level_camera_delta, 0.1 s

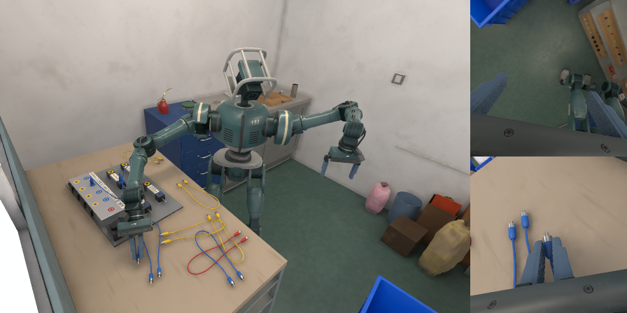R -277 779 562, 24 67 -70, -96 8 -26, 12. L 479 575 852, 0 100 0, -100 0 4, 110. Base. Camera 817, 4 52 85, 100 -8 0

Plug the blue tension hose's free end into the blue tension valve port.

R481447522507514484488 L500500501500500500500 B500500500
